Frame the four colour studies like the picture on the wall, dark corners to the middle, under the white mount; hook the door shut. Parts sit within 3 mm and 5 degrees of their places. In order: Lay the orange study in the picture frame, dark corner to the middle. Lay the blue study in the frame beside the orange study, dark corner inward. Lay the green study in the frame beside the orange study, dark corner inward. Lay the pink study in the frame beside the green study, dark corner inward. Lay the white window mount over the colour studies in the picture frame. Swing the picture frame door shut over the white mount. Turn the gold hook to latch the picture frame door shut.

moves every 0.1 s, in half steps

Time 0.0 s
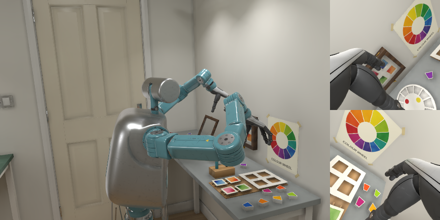C511 R595599532500600500599500511096t515488623i521606624m504606625e548580466 L580577624500600500401500489096t515512623i521394624m504394625e521558680

hold
R498494500e503504504 L498494500e510506498
R498478500e504506511 L498478498e515510493
R498460500500500498500e504500520 L496460499500500498500e519504486
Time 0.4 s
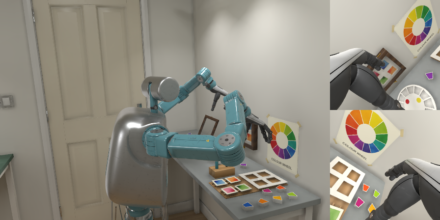C511 R594595532500600500599500511096t515488623i521606624m504606625e549581467 L580574624500600500401500489096t515512623i521394624m504394625e523559679

R498448498e501490522 L496448501e518496480
R498446498e499482523 L498446500e516488478
R500454500e499482523 L502454500e512486477
R502464502e498486521 L504464499e512490479
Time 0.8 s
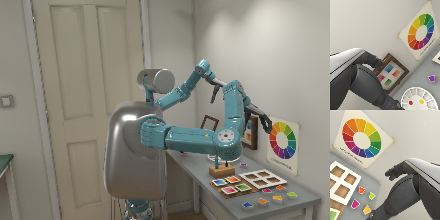C511 R594584532501600500599499511096t515488623i521606624m504606625e549577472 L579563624501600500401501489096t515512623i521394624m504394625e526557675

R504476501500500502500e496494519 L504476501500500502500e510498481
R504492499e497506515 L504492501e511510485
Re500508508 Le508512490
L502504500
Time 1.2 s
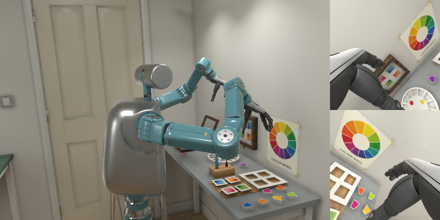C511 R595583532500600500599500511096t515488623i521606624m504606625e548578475 L580561624500600500401500489096t515512623i521394624m504394625e528558672

hold
hold
hold
B500503503
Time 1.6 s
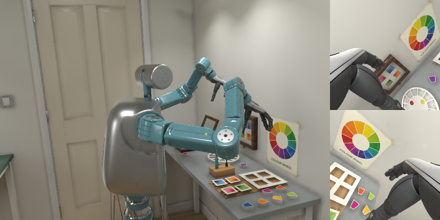C511 R595583532500600500599500511096t515488623i521606624m504606625e548578475 L580561624500600500401500488096t515512623i521394624m504394625e528558672

B500512512
B500525524
B499537535
B498546545
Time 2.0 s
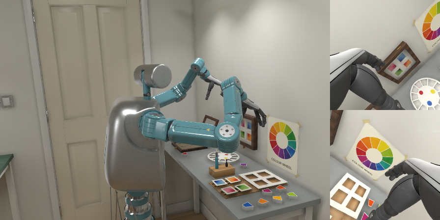C511 R595583557500600500598500520096t515488623i521606624m504606625e553578491 L573561647500600500402500480096t515512623i521394624m504394625e520558686

B498554552
B497559557
B497562560
B497562560
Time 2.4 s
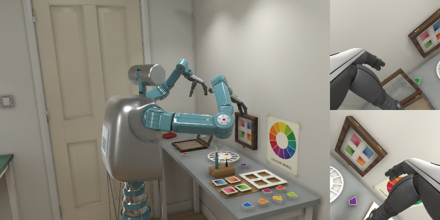C511 R590583609500600500593500537096t515488623i521606624m504606625e559578535 L551561694500600500407500463096t515512623i521394624m504394625e493558721

B497560558
R500500498 B497555554
B498548548
B498540539
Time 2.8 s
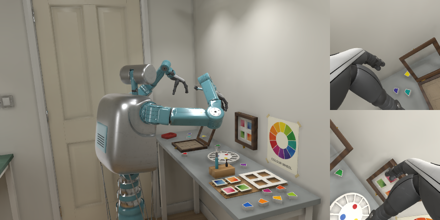C511 R576582653500600500586500551096t515488623i521606624m504606625e558578578 L525561731500600500414500448096t515512623i521394624m504394625e461558750

B499529529
B500517517
B500506506
hold
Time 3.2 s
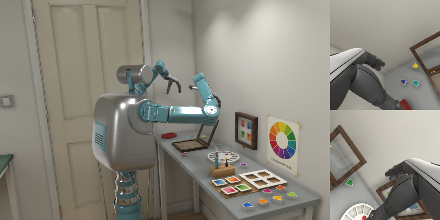C511 R571583665500600500583500555096t515488623i521606624m504606625e556578593 L516561740500600500417500445096t515512623i521394624m504394625e449558759

hold
hold
hold
hold
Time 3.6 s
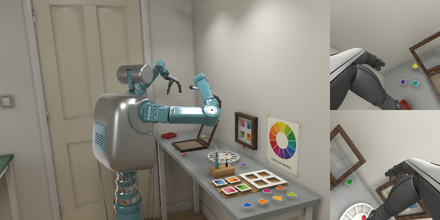C511 R572583664500600500583500555096t515488623i521606624m504606625e556578592 L517561740500600500417500445096t515512623i521394624m504394625e449558759

hold
hold
Ri499500500m500491500
Ri497500500m500470494
Ri495500500m501447474
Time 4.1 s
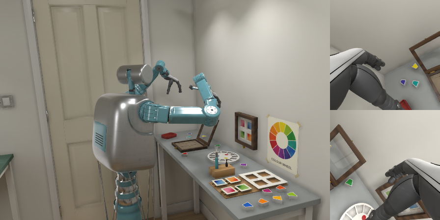C511 R572583664500600500583500555093t515488623i519606624m504586623e556578592 L517561740500600500417500445096t515512623i521394624m504394625e449558759

Ri495500500m502449453
Rm502469457
Rm501490474
hold
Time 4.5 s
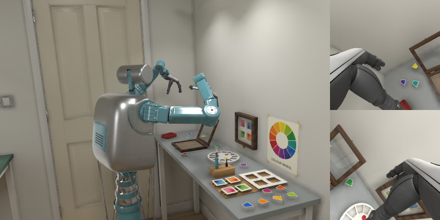C511 R572583665500600500583500555072t515488623i515605624m506544576e556578592 L517561740500600500417500445096t515512623i521394624m504394625e449558759

hold
hold
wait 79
R500510480500496500500t500501501i500494502e499498467 L496502509
R501520457500490500500t500507502i500487502e496496433 L492504518e480496510
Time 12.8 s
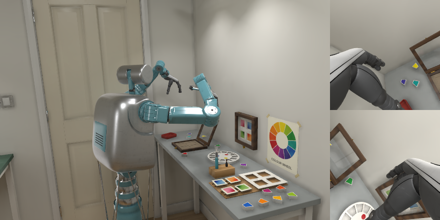C511 R572584662500600500582500557070t515488623i515602625m506544575e556577590 L516561741500600500417500445096t515512623i521394624m504394625e449558759

R502532432500486500500t500511501i500485501e486496397 L487504525e464490516
R502540412500480500500t500512501i500493500e472504377 L482504532e457488519
R500548396500474502500t500510500i500497500e454512360 L478506541e451492521
R501554389500468502500t500503500i500495500m500500499 L477508548e445496520
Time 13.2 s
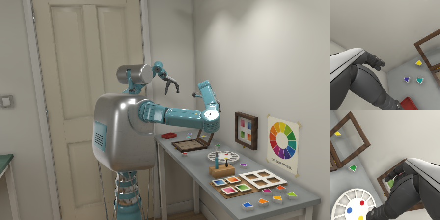C511 R572593643500600500572500569050t515502625i515591626m506544575e551578565 L512563749500600500417500445096t515512623i521394624m504394625e440556762

R503554387500464500500t501513501i501482500m500500497 L476508552e444496518
R502554385500458500500t500500499i500501500m500500499e404464365 L474508552e452504514
R502554385500454502500t500500499i500505500m500500501 L475506554e459506511
R504552383500452500500 L475506554e461510510
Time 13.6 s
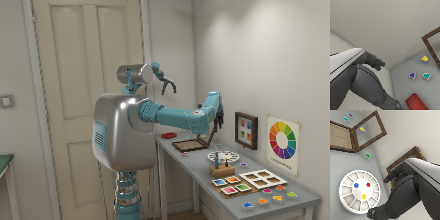C511 R573605618499600500547500588046t516505624i515588626m506544574e532571537 L507564760500600500417500445096t515512623i521394624m504394625e430556765

R506552382500450500500m500500501 L473508555
R508550384500448500500 L475508554
R508546384500448500500 L477502554
R504548383500450498500 L474502550
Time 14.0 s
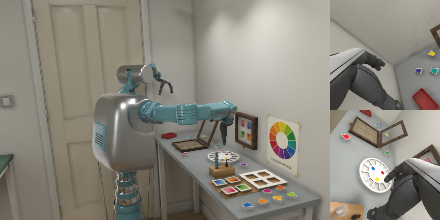C511 R575615593500600500512500599048t515504624i516589626m506544574e519561527 L501565771500600500417500445096t515512623i521394624m504394625e423559767

R505554387500454500500 L474504550
R506560391500458500500 L478504550
R503572399500462500500 L480502543
R501582408498466498500 L481500537
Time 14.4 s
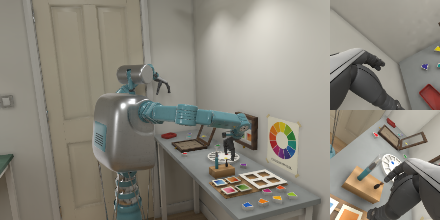C511 R576629571500600501484499599048t515504624i516589626m506544574e518562527 L496566781500600500417500445096t515512623i521394624m504394625e418560768

R501584428498472498500 L484500532
R502580451498478500500 L487500527
R502564471498486500500 L492500520
R501546484498492500500 L495500513
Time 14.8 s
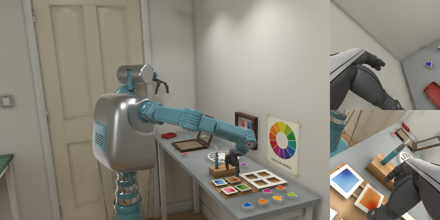C511 R576644561500600500470499595048t515504624i516589626m506544574e524568530 L494566786500600500417500445096t515512623i521394624m504394625e416561768

R501524494498496498500 L495500507
hold
hold
R500500500500500500500
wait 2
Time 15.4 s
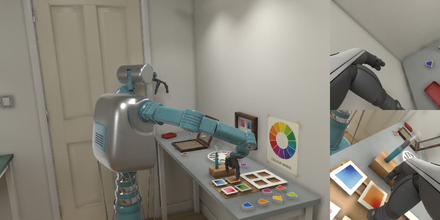C511 R576646561500600500469500595048t515504624i516589626m506544574e525569530 L493566786500600500417500445096t515512623i521394624m504394625e415561768

R500520500
R502538500
R502542500
R502534500
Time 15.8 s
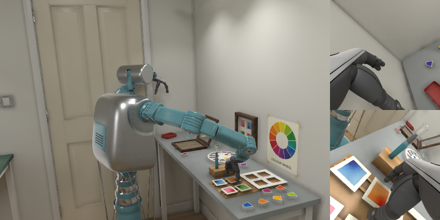C511 R577653560500600500469500595048t515504624i516589626m506544574e526572532 L493566786500600500417500445096t515512623i521394624m504394625e415561768

R500518500
R500506500
hold
hold
R500498500t500507501i500496500
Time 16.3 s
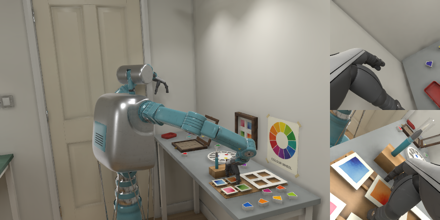C511 R577655560500600500469500595048t515504624i515589626m506544574e527573532 L493566786500600500417500445096t515512623i521394624m504394625e415561768

R500494500i500490500
Rt500506500
Ri500502500
Rt500499500i500500499
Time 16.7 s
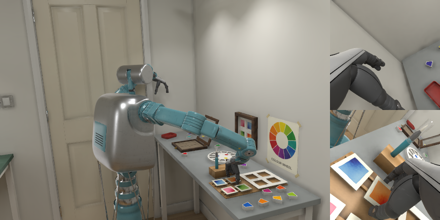C511 R577654560500600500469500595039t516510624i515584626m506544574e527573532 L493566786500600500417500445096t515512623i521394624m504394625e415561768

Rt500502500i500497499m500500498
Ri500494500m500500497
Rt500503500i500495500m500500497
Rt500504500m500500497
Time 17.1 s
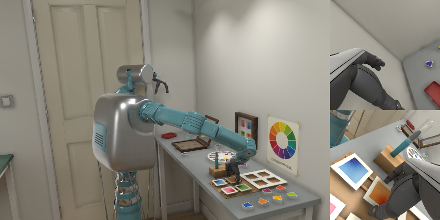C511 R577654560500600500469500595038t515509624i515581625m506544572e527573532 L493566786500600500417500445096t515512623i521394624m504394625e415561768

R500488500500498500500m500500497
R500466500
R504438509500498500500m500500498
R509414523500496500500
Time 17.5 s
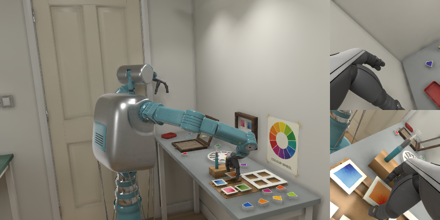C511 R577645562500600500467500595038t515509625i515581625m506544569e525570531 L493566786500600500417500445096t515512623i521394624m504394625e415561768

R513404544500494500500
R518408566500492500500
R514422587500488502500
R504440605500486502500
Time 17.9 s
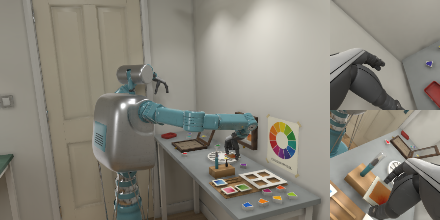C511 R580626577500600500461500592038t515509625i515581625m506544568e527570532 L493566786500600500417500445096t515512623i521394624m504394625e415561768

R490458617500484500500
R477474623502480500500
R467488625502476500500e541524538
R459500625500472500500
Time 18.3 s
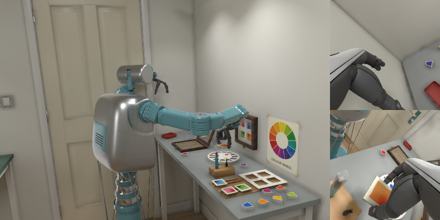C511 R574622603500600499447501585038t515509625i515581625m506544568e535575539 L493566786500600500417500445096t515512623i521394624m504394625e415561768

R453508624500468500500
R448514621502464502500 L500500500
R445518618502460502500
R443520616502454500500
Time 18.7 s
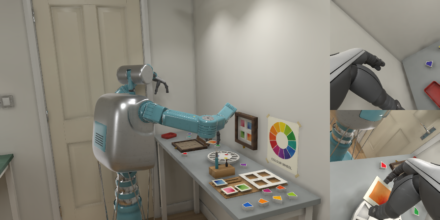C511 R563625629500600500425500567038t515509625i515581625m506544568e545582554 L493566786500600500417500445096t515512623i521394624m504394625e416561768

R443522616500450500500
R443522616500446500500e540528622
R445522618502444502500e532520634
R447520619502444500500
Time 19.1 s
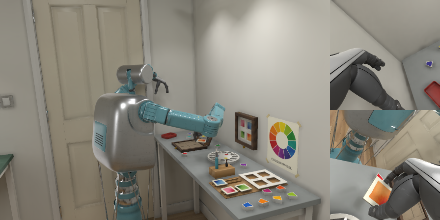C511 R550629653500600500405500532038t515509625i515581625m506544568e553589579 L493566786500600500417500445096t515512623i521394624m504394625e415561768

R447522619500446500500
R448522621500448500500
R449528619502450500500
R451534617502456500500
